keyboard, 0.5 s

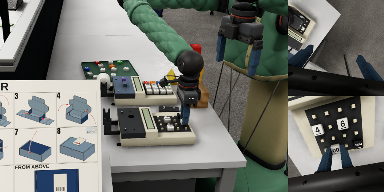R 176 647 1196, 0 100 1, -14 -1 99, 21. L 268 357 986, 0 100 0, 55 0 -84, 110. Base. Camera 711, 2 43 90, 100 -5 0

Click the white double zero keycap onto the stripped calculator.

R> d1 f12 x21 L> d1 r1 w1
